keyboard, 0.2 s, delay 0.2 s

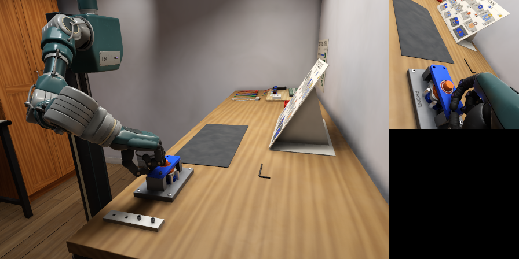R -116 263 525, 16 98 9, 87 -18 47, 0, tips 15 37 107, 22 54 109, 7 44 71, -10 42 63, -22 41 57. Base. Camera 318, -2 30 96, 100 6 0

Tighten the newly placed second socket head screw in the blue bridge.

> thumb -1 -3 1 index -2 4 1
